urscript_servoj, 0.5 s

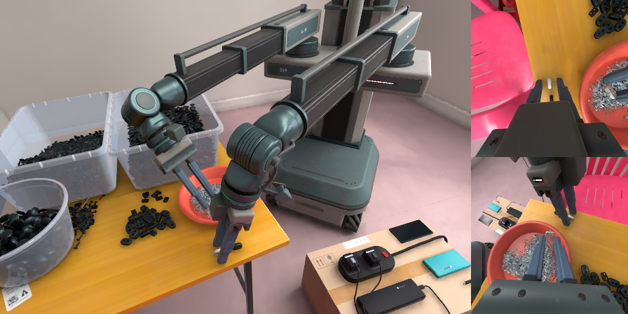R joints 6 208 209 41 -89 107, 884 -99 682, 8 65 -75, 93 -32 -18, 16. L joints -10 224 238 11 -75 -37, 952 -33 635, 22 -22 -95, -71 -71 0, 28. Torso joints 374. Camera 1203 170 1102, -68 -42 -60, -48 87 -6
servoj([0.1039, 0.208, 0.209, 0.7191, -1.5533, 1.8603]) # right
rq_move(205) # right
servoj([-0.1746, 0.224, 0.238, 0.1898, -1.3106, -0.6379]) # left
rq_move(164) # left
set_torso([0.374])

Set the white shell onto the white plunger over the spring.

servoj([0.1034, 0.208, 0.209, 0.7181, -1.5530, 1.8606]) # right
rq_move(255) # right
rq_move(254) # left
